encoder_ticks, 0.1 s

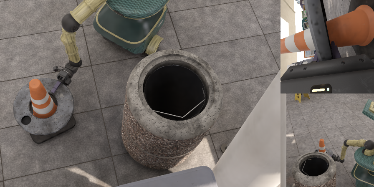R joints 26 112 11 70 -31 -83 -100, 647 -105 176, 100 3 -6, -6 -1 -100, 25. Torso joints 266. Camera 1252 637 2164, -39 -15 -91, -51 86 8
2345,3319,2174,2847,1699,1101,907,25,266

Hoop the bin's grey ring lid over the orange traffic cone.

2347,3326,2175,2837,1692,1076,908,0,239
